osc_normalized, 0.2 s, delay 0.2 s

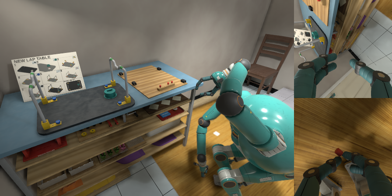R 215 -87 112, -27 -1 -96, -38 -92 12, 8, tips 0 -11 145, 12 8 147, -12 20 130. L 415 -3 1021, 76 -1 -65, -61 34 -71, 27, tips 0 23 145, 12 -21 147, -12 -21 147. Base. Camera 602 801 1466, 12 -83 -54, -99 -14 -1

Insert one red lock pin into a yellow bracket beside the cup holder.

[-0.007, -0.005, 0.013, 0.000, 0.000, 0.000, 0.61, 0.000, -0.120, -0.018, 0.000, 0.157, -0.037, 0.000, -0.014, -0.001, 0.000, 0.000, 0.000, 0.000, 0.000, 0.000, 0.57, 0.000, 0.000, 0.000, 0.000, 0.000, 0.000, 0.000, 0.000, 0.000, 0.000, 0.000, 0.000]
